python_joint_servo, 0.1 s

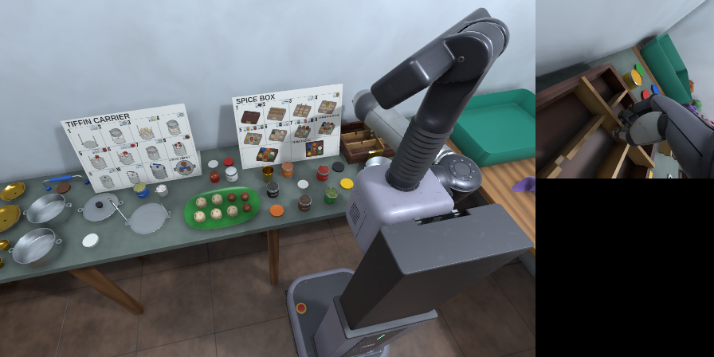R joints 100 -23 -45 71 25 -44 76, 557 -275 53, -6 10 -99, 3 -99 -10, 1, tips 13 32 105, 20 46 105, 6 46 106, -8 36 46. Torso joints 755. Base. Camera -264 340 916, 62 -11 -78, -20 -98 -2
arm.servo_j([1.747, -0.397, -0.781, 1.242, 0.439, -0.768, 1.328])
arm.gripper.move(0.001)
arm.move_thumb(0.013, 0.032, 0.105)
arm.move_index(0.020, 0.046, 0.105)
arm.move_middle(0.006, 0.046, 0.106)
arm.move_ring(-0.008, 0.036, 0.046)
torso.move(0.755)
base.move(0.000, 0.000, 0.000)

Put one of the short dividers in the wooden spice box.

arm.servo_j([1.738, -0.412, -0.740, 1.231, 0.264, -0.754, 1.494])
arm.gripper.move(0.000)
arm.move_thumb(0.013, 0.045, 0.100)
arm.move_index(0.018, 0.041, 0.103)
arm.move_middle(0.004, 0.039, 0.102)
